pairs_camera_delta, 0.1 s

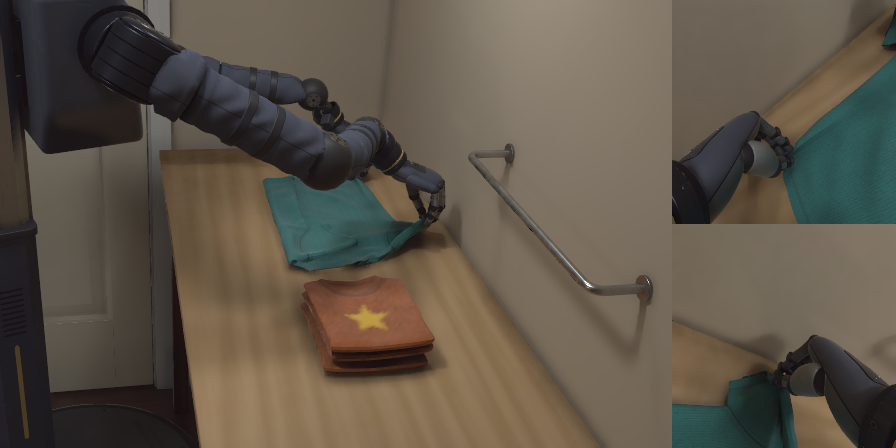R 185 -17 1821, 11 88 46, 99 -9 -6, 0, tips 16 43 125, 22 53 126, 4 50 127, -12 47 122, -28 49 109. L 45 -115 2080, -3 89 46, -98 5 -17, 1, tips 15 -39 125, 21 -55 126, 4 -56 126, -13 -54 122, -28 -54 110. Camera 864, 7 -89 -46

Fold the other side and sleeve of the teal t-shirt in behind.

R: position x=+1 y=+0 z=+1 thumb thumb_x=+7 thumb_y=+46 thumb_z=-29 index index_x=-4 index_y=-27 index_z=-15 middle middle_x=+1 middle_y=-16 middle_z=-10 ring ring_x=+0 ring_y=+0 ring_z=+0 | L: position x=-3 y=+4 z=+2 rotation rx=+0.0 ry=-0.1 rz=+0.2 grip=-1 thumb thumb_x=+0 thumb_y=-6 thumb_z=+0 index index_x=+0 index_y=+7 index_z=-2 middle middle_x=+0 middle_y=+6 middle_z=+0 ring ring_x=+0 ring_y=+6 ring_z=+0 little little_x=+0 little_y=+5 little_z=+0
